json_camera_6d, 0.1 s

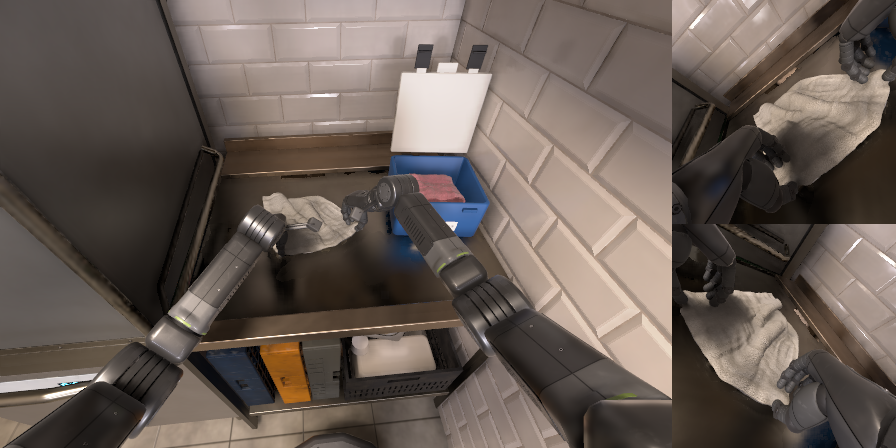R 51 1 829, -3 66 75, -63 -60 50, 17, tips 16 33 123, 21 64 124, 4 66 124, -13 63 122, -27 65 110. L -143 57 774, -1 66 75, 14 75 -65, 28, tips 14 -25 124, 21 -68 125, 4 -68 125, -13 -68 122, -27 -71 109. Base. Head -6 46. Camera 1476, 0 -70 -72
{"right": {"position": [0.051, 0.001, 0.829], "rotation": [-0.780, 0.451, -0.434, -0.625, -0.598, 0.501], "gripper": 0.017, "thumb": [0.016, 0.033, 0.123], "index": [0.021, 0.064, 0.124], "middle": [0.004, 0.066, 0.124], "ring": [-0.013, 0.063, 0.122], "little": [-0.027, 0.065, 0.110]}, "left": {"position": [-0.143, 0.057, 0.774], "rotation": [0.990, -0.105, 0.099, 0.144, 0.747, -0.649], "gripper": 0.028, "thumb": [0.014, -0.025, 0.124], "index": [0.021, -0.068, 0.125], "middle": [0.004, -0.068, 0.125], "ring": [-0.013, -0.068, 0.122], "little": [-0.027, -0.071, 0.109]}, "base": [0.000, 0.000, 0.000], "head": [-0.098, 0.798]}

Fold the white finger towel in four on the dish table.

{"right": {"position": [0.050, -0.005, 0.826], "rotation": [-0.780, 0.450, -0.436, -0.625, -0.606, 0.492], "gripper": 0.016, "thumb": [0.016, 0.033, 0.123], "index": [0.021, 0.063, 0.124], "middle": [0.004, 0.064, 0.125], "ring": [-0.013, 0.062, 0.122], "little": [-0.027, 0.064, 0.110]}, "left": {"position": [-0.144, 0.051, 0.773], "rotation": [0.988, -0.107, 0.109, 0.152, 0.758, -0.634], "gripper": 0.028, "thumb": [0.015, -0.025, 0.125], "index": [0.021, -0.068, 0.125], "middle": [0.004, -0.068, 0.125], "ring": [-0.013, -0.069, 0.122], "little": [-0.027, -0.071, 0.109]}, "base": [0.000, 0.000, 0.000], "head": [-0.097, 0.799]}
